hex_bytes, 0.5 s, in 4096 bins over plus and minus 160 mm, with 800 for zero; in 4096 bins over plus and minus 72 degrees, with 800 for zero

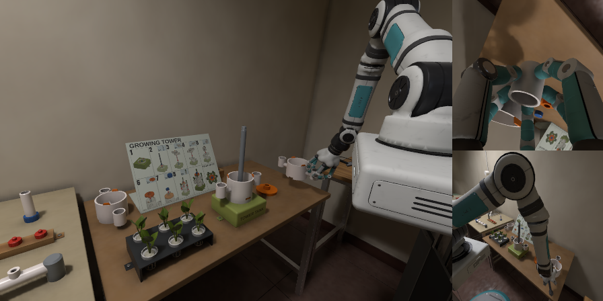R 463 387 938, -22 89 40, -91 -4 -41, 36, tips 0 -26 146, 26 -8 146, 15 21 146, -16 22 146, -26 -8 146. Base. Camera 1254, 1 30 95, 100 -5 0

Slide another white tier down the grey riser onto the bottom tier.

6A797248C81580A401DD5800800800800800800800800800800800800800800800800800800
